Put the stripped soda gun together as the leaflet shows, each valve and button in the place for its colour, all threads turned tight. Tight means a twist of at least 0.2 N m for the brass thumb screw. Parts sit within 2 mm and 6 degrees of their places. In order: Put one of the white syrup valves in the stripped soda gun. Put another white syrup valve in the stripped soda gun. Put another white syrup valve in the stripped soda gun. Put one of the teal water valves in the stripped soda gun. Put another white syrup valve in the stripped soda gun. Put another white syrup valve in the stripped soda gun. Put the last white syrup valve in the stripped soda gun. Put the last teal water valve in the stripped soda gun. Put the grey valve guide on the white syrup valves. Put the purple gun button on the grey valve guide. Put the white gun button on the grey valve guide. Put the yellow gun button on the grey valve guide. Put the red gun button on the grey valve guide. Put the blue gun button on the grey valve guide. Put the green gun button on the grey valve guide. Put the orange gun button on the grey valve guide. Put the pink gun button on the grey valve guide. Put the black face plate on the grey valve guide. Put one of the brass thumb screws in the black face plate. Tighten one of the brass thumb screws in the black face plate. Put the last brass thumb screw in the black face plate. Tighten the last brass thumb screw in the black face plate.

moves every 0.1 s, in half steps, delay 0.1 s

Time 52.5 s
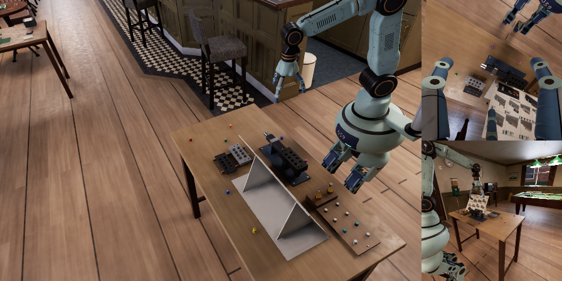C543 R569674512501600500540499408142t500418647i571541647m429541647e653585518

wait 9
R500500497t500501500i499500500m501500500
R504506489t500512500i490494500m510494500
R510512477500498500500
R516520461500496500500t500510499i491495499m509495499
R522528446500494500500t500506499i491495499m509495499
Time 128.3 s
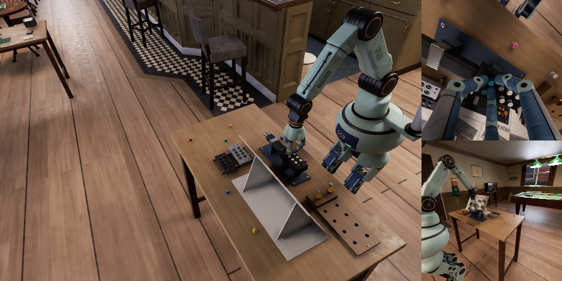C543 R575727471500600500548500412017t500483647i514508647m486508647e627600499

R500498500i501501500
R500490500
R500482500
R500476500
R500474500
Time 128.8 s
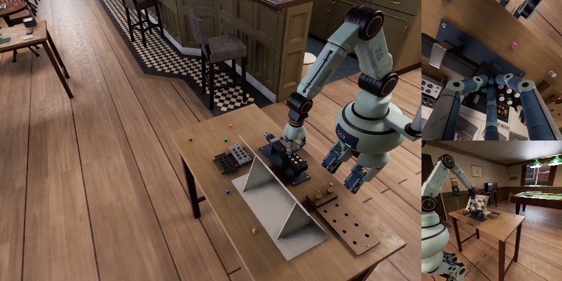C543 R575724471500600500548500412018t500483647i515508647m485508647e629599500

R500480500
R500488500
R500494500
hold
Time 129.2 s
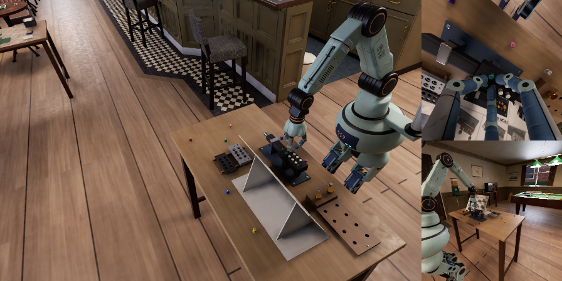C543 R575720471500600500548500412018t500483647i515508647m485508647e631597501

hold
R491494504t500494500i505503500m495503500
R477490510t500482500i515509500m485509500
R456492518500502500500t500475500i523514500m476514500
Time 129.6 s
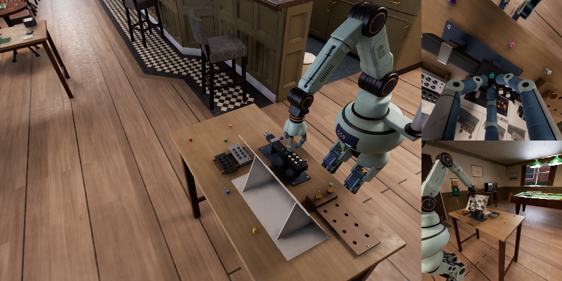C543 R573719471500600500548500412024t500479647i517510647m483510647e630598502

R436496525t500479500i519511500m481511500
R420500533501502502500
R406500538501504502500
R400504540
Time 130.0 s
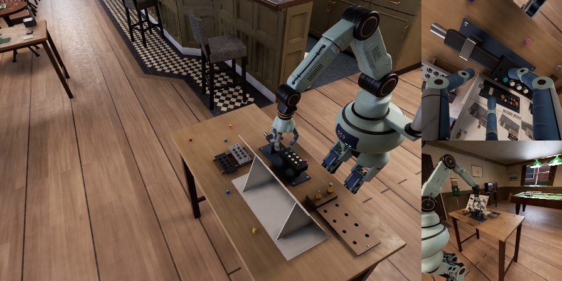C543 R559719477500600500546500411072t500455647i538522647m462522647e621603503

R397508542500504500500
R400516543
R401524544501504502500
R410534540
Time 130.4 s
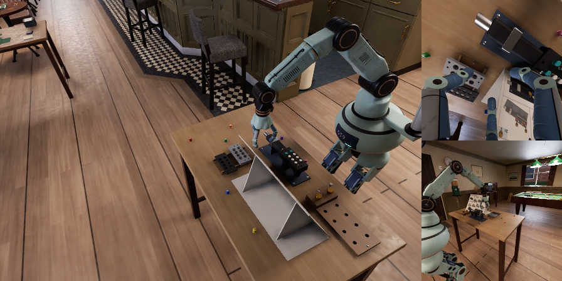C543 R537721486501600500544499410074t500455647i539522647m461522647e607615505

R417542539
R429544535500502503500
R442542529
R457536520501502502500
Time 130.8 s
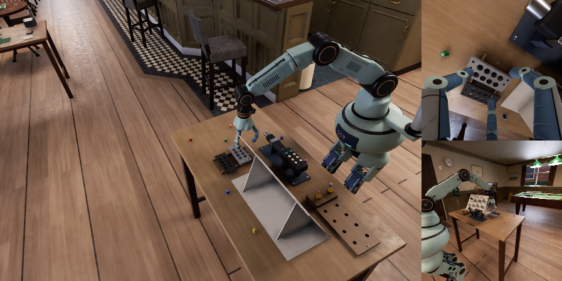C543 R520730494501600500542500409074t500455647i539522647m461522647e596630508

R471532512501502502500
R485524506
R494518502
R498510501
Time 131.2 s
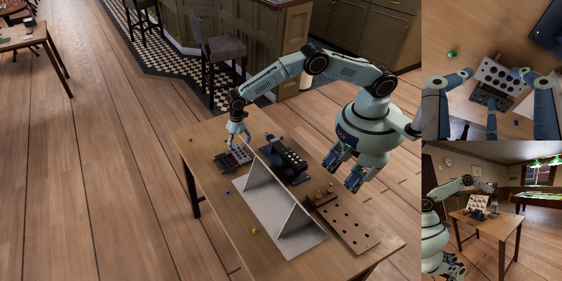C543 R514736497500600500542500409074t500455647i539522647m461522647e592637509

hold
hold
hold
hold
R500514500
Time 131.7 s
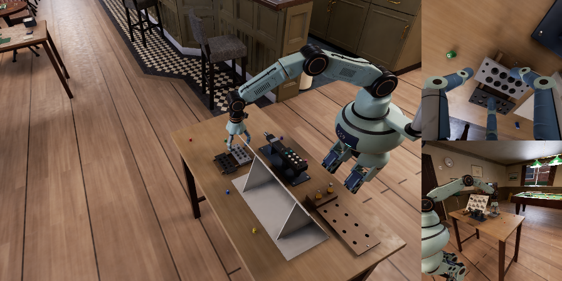C543 R514737497500600500542500409074t500455647i539522647m461522647e592637509

R501526502
R500534500
R498536501
R500530500
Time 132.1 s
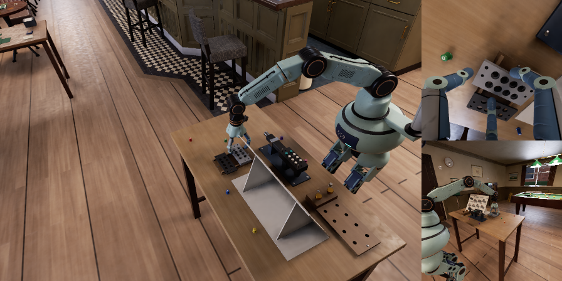C543 R514744497500600500542500409074t500455647i539522647m461522647e591640509

R500518500
R500508500
hold
hold
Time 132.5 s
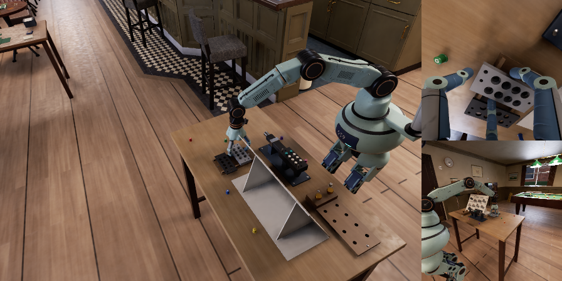C543 R514746497500600500542500409074t500455647i539522647m461522647e590642509

Rt500505500i496497500m505497500
hold
Rt500505500i495498500m505497500
Rt500505500i495498500m500500499
Rt500505500i499500500
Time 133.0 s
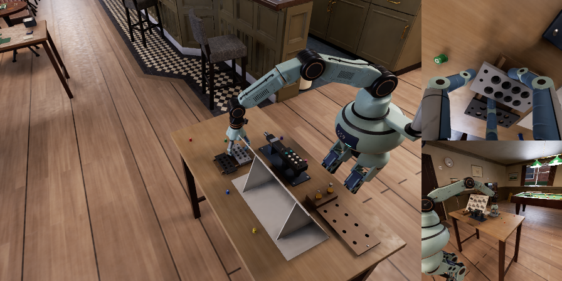C543 R514746497500600500542500409065t500461647i536520647m464520647e590642509

Rt500501500i498500500m502499500
Rt500506499i491495498m512494498
Rt500512497i482490495m520489495
Rt500517495i477487492m524487492
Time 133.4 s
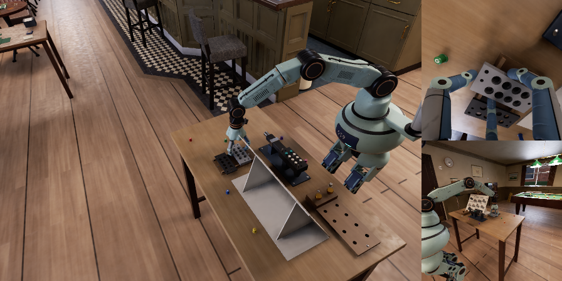C543 R514746497500600500542500409060t500464647i535519647m466519647e590642509

hold
Rm522489492
Ri477489492
hold
R500498500
R500486500
R503470500500504500500
R514454499500522500500
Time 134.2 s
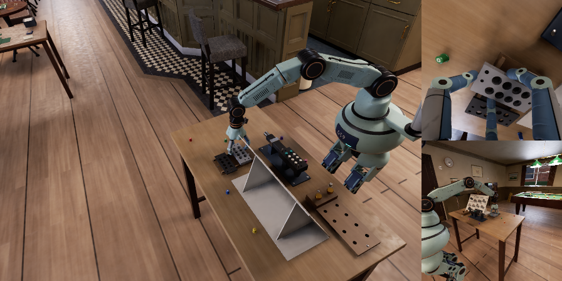C543 R514743497500600500541500409060t500464646i534519647m466519646e591640509

R530444497498544501500
R549446496498562501500i477490492m523490492
R565454494499576498500
R571458492499582498500
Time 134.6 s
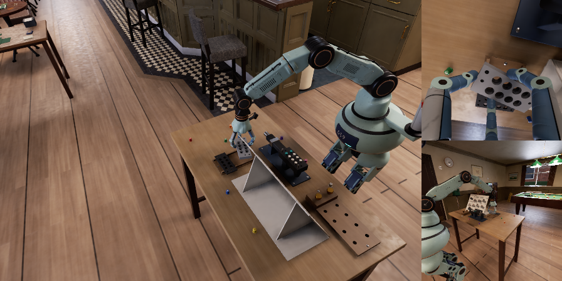C543 R524732496499600500498500400059t500464646i534519647m466519646e599625509

R571460492499582498500
R574462489499584498500
R574464485499584498500
R570466477499584498500
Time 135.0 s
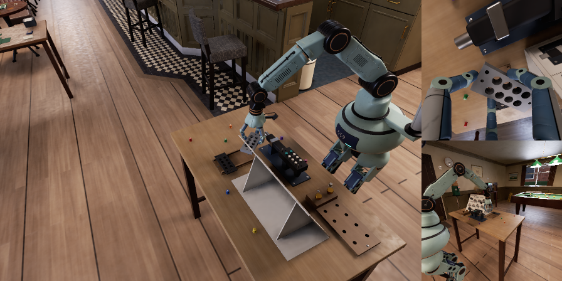C543 R540724494499600500440500420059t500465646i534519647m466519646e610611508

R570470470499582498500
R568476461499582498500
R565480454499582498500
R560486447499584498500t500514495i476491492m523491492
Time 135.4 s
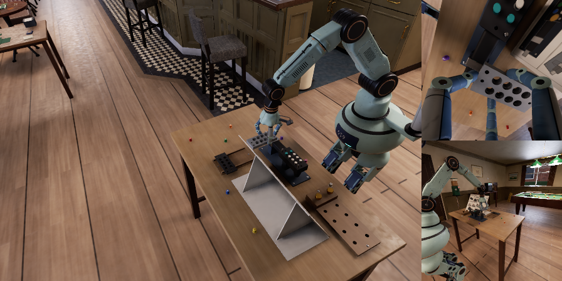C543 R554719486499600500405500469059t500465646i534519647m466519646e621602506

R556490441499584498500
R552494436499584498500
R548496434497582500500
R545498434498582501500
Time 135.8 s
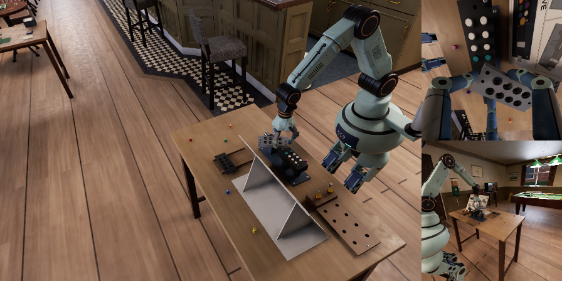C543 R566717473500600500405500531059t500466646i534520647m466520646e627599502

R545500434500582500500
R545500436499578498500
R543500440497574500500
R534504452497560500500
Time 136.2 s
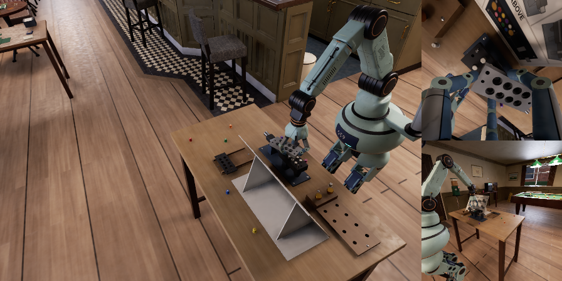C543 R576717459500600500438500579059t500466646i534520647m466520646e631598497

R524510465500542500500t500512497i476490492m525491492
R512514479500526500500
R504512492
R500506500497504500500
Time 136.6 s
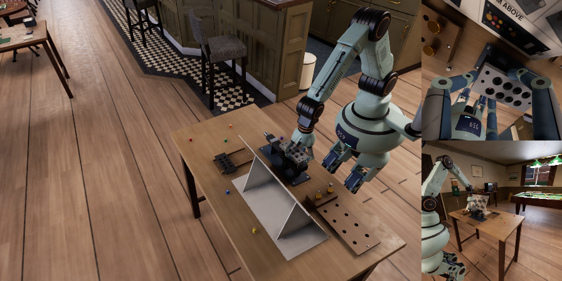C543 R579720454500600500456500590060t500465646i534520647m466520646e631599494

hold
R500500503500500500500
R500500500
hold
hold
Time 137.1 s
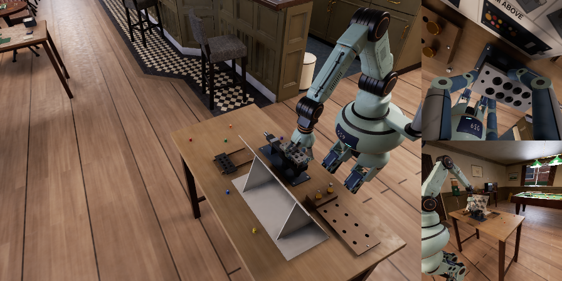C543 R579720454500600500457500590060t500465646i534520647m466520646e631599494

hold
R500502500503498500500
R502506499504498502500
R502510499i476491492m524492492
R501512502
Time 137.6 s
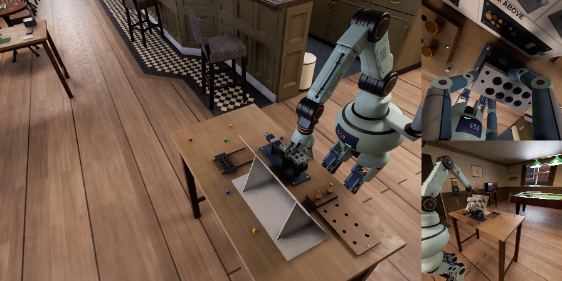C543 R579721454499600501456499590060t500465646i534520647m466520646e631600493

R501514502
R500514500
R500516500
R500514500
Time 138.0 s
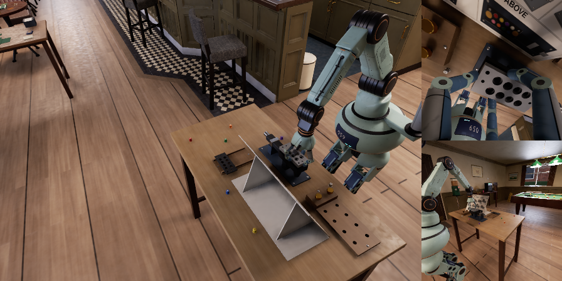C543 R579724454499600501456499590060t500466646i534520647m466520646e629601492

R500512500
R500508500
R500504500
hold
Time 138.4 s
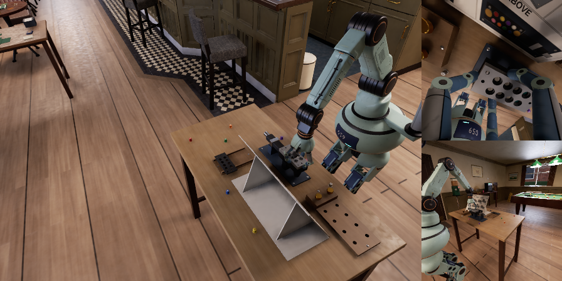C543 R579727454499600501456499590060t500466646i534520647m466520646e628602492

hold
Rt500509498i481493495m519493495
Rt500503499i493498499m507498499
Rt500499500i501500500m499500500
Rt500497500i502501500m497501500
Rt500495500i504502500m496502500
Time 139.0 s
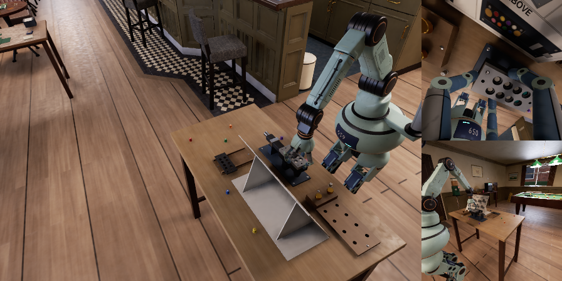C543 R579727454499600501456499590064t500464646i537521647m464521647e628602492

Rt500489500i507504500m493504500
Ri505503500m495502500
Ri502501500m498501500
Ri499500500
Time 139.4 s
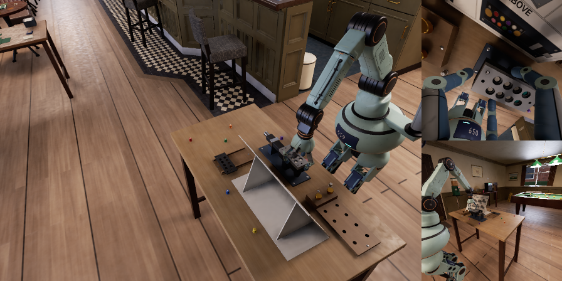C543 R579727454499600501456498590079t500453646i542524647m459524647e628602492

R500490500
R500480500
R500472500
R500470500t500500501
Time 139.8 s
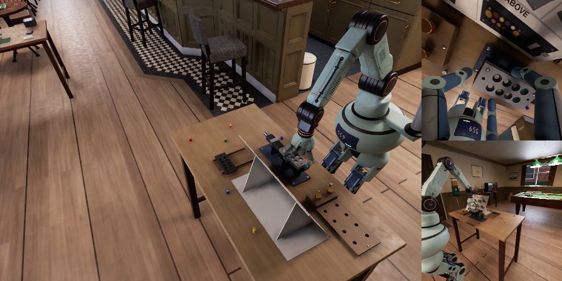C543 R579723454499600501456498590079t500453646i541524647m459524647e630601493

R500476500
R500486500
hold
R500498500
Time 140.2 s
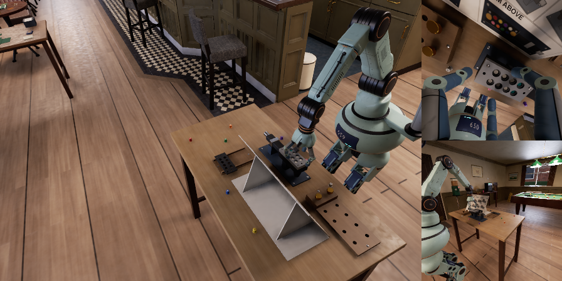C543 R579719454499600501456499590079t500453647i541524647m459524647e632599494

hold
hold
R500486503500490500500t500512500i490494500m510494500
R499476508500474500500
R497478530500450500500t500513500i490493500m510494500
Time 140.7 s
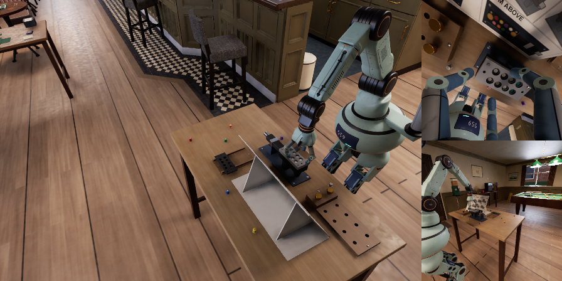C543 R579717455499600501448499586062t500462647i534520647m466520647e633598495

R496486551500430500500t500513500i489493500m511494500
R492492563502416499500t500513500i489493500m511494500
R490498567502412499500t500513500i488494500m511494500
R490502567502412499500t500507499i494497499m510494499
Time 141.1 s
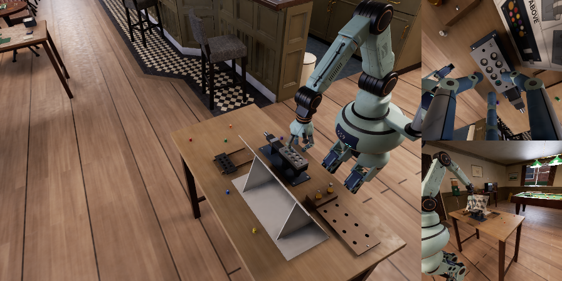C543 R578715467499600500409499542033t500478647i522512647m478513647e635595502

R493506568502412499500t500504499i494497499m505497499
R493510568500410500500t500502499i497498499
R495514566500412500500t500506498i493496497m505497497
R495518566503412500500t500502499i498499499m502499499
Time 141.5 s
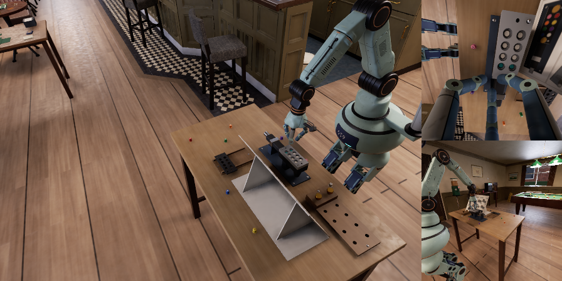C543 R576717482499600499402499479020t500483646i516509646m484510645e635594507

R495522564503410500500t500504498i494496497m507496497
R497526562502410499500t500499501i501500501m499500501
R497530562502410499500t500503499i497498499m502498499
R498532561503410500500t500506498i493496497m506496497
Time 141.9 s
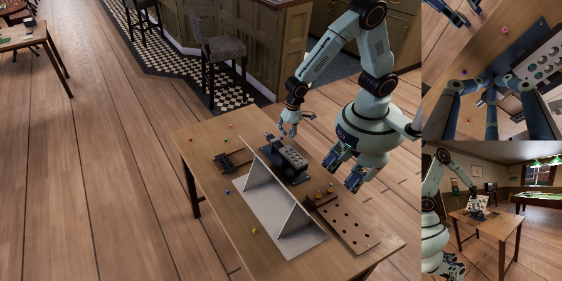C543 R575722495500600499436499423014t500485645i513507645m487507644e632594511

R498532561503410500500t500497501i503502502m498502502
R499534558501412502500
R498534557501412502500
R499534558503412500500
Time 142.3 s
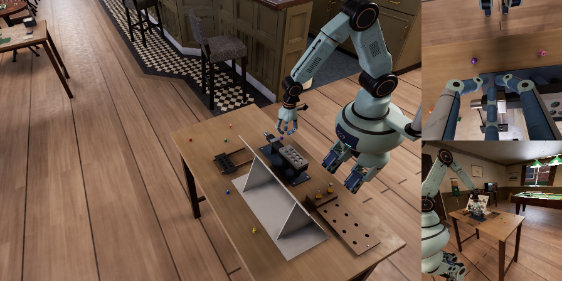C543 R575729508500600499497499400018t500483646i515508646m486509646e627597514

R499532556503416500500
R500530543503432500500
R500528530502450499500m499500500
R499522516500472500500
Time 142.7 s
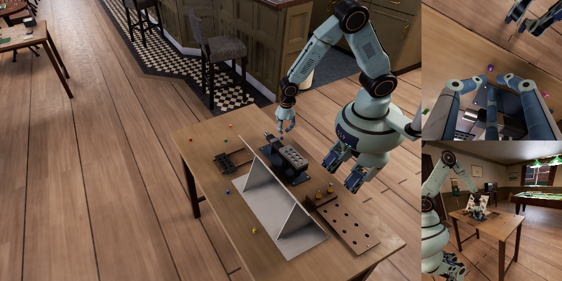C543 R575736518501600500546500411019t500482646i516509647m485509646e622600517

R499516506501488502500
R500508500501496502500
hold
hold
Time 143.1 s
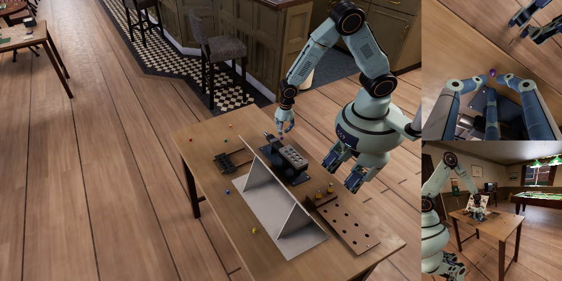C543 R575738518500600500551500414020t500482646i516509647m484509646e620601518

R502514499t500498500i502501500m498501500
R502528496
R502536496
R502536499
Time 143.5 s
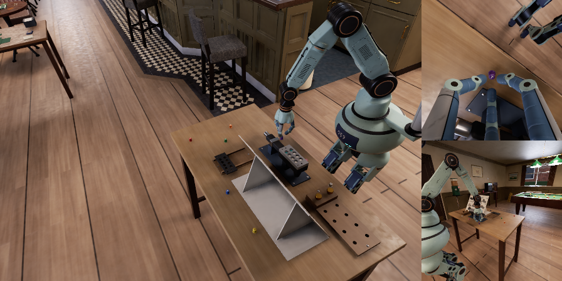C543 R575743518500600500551500414023t500481646i517510647m483510646e617604517

R500530500
R500520500
hold
hold
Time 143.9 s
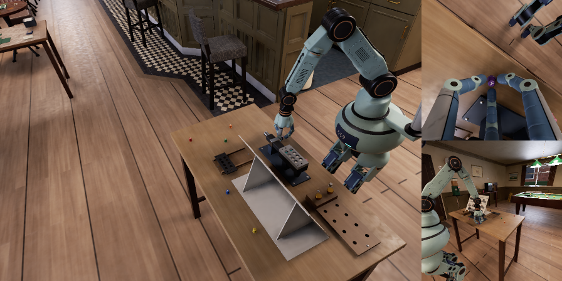C543 R575748518500600500551500414024t500480646i517510647m483510646e613606517

hold
Rt500504500i496497500m504498500
hold
Rt500504500i495498500m504498500
Rt500504500i495498500m504497500
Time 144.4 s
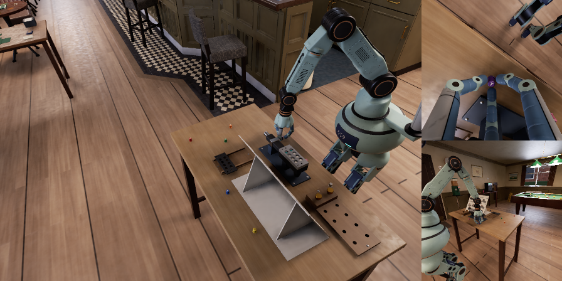C543 R575748518500600500551500414017t500484646i514508647m486509646e614606517

Rt500504500i495498500m504497500
Rt500504500i495497500m504497500
Rt500501500i498499499m501500500
Rt500503498i494496496m505498497
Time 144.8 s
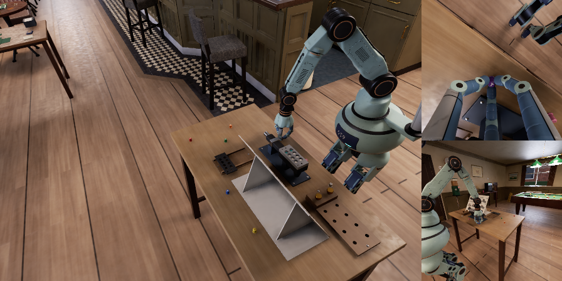C543 R575748518500600500551500414011t500487647i511507648m488507647e614606517

Rt500507497i490494494m509495495
Rt500509495i488492492m511494493
R500492500i489493493m510494494
R500480500t500507496i491494494m508495495
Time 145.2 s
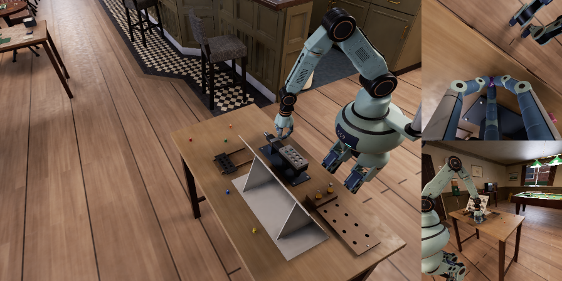C543 R575747518500600500551500414008t500487646i510506647m490506646e614606517

R500460497t500505498i493495496m506496497
R502442489497500500500
R502432469496500501500
R501432442494500502500t500507497i492495496m507497496
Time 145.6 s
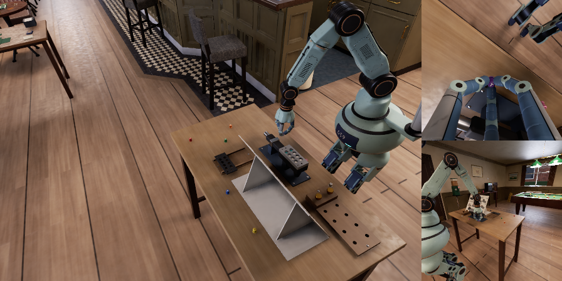C543 R575736515499600499551499414009t500487646i510506646m489506646e623599516

R502436419492500503500t500508496i491494495m508496495
R502440409491500504500i490493494m509495495
R501444404491500504500t500508496i489493494m510494495
R499448401492498503500
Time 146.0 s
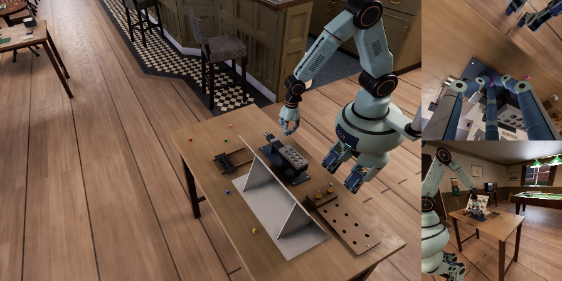C543 R576723496496600493551496414008t500487646i510506647m490506646e633593512

R495456399492498503500
R491468402491500504500
R489480408492500503500
R487492420492500503500
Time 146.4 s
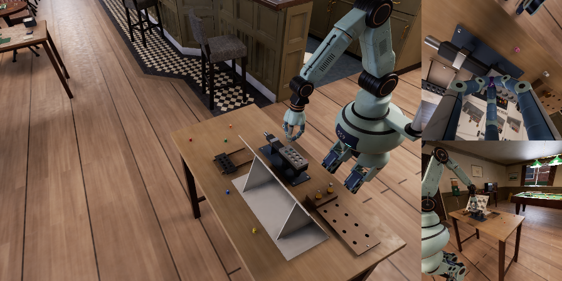C543 R574715475493599489552494415008t500487646i510506647m490506646e637593507

R486508435
R489520456494500502500
R494526475t500507497i491494495m508496496
R496520488t500506497i493495496m506497497
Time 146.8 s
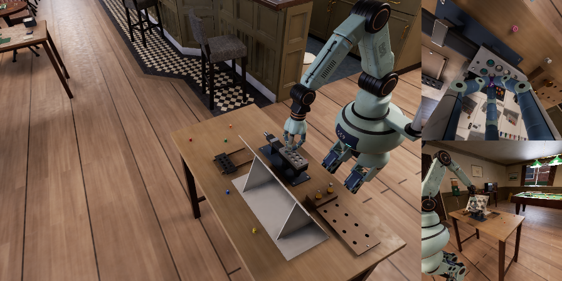C543 R572718464492599486552492415008t500487646i510506647m490506646e633596503

R498514497
hold
hold
hold
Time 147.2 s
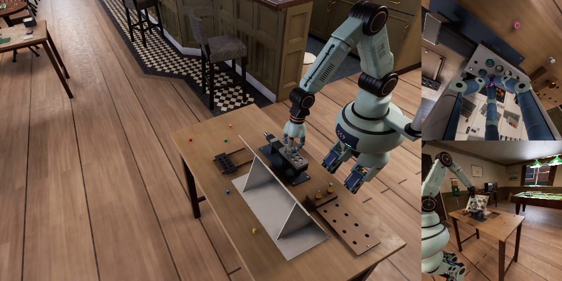C543 R571720464492599485552492415009t500487646i511506647m489506646e631597502

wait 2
R500502500
hold
R499504498
R499506498
R500508500
